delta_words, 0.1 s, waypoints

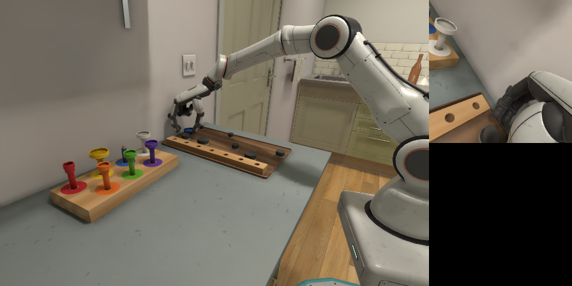R -109 337 951, -7 100 0, -100 -7 5, 47, tips 21 31 176, 34 100 178, 9 101 178, -14 57 94, -30 55 85. Base. Camera 1248, 1 39 92, 100 -3 0

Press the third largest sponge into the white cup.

R left 1 tipaway 0 close 4t500501500i500499500m500498500r500501499l500500500 B500500500
